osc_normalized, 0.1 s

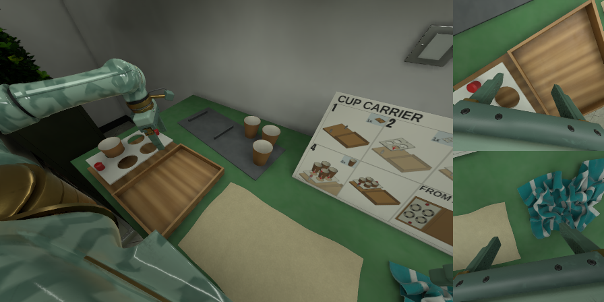R 381 -283 176, 0 0 -100, 0 -100 0, 110. L 379 472 134, 10 -10 -99, -70 -72 0, 90. Base. Head 34 46. Camera 169 46 489, 57 39 -72, 56 -83 0

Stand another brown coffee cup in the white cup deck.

[0.000, 0.000, 0.000, 0.000, 0.000, 0.000, -1.00, 0.103, -0.152, -0.001, 0.000, 0.000, 0.000, -0.64, 0.000, 0.000, 0.000, 0.000, 0.000]
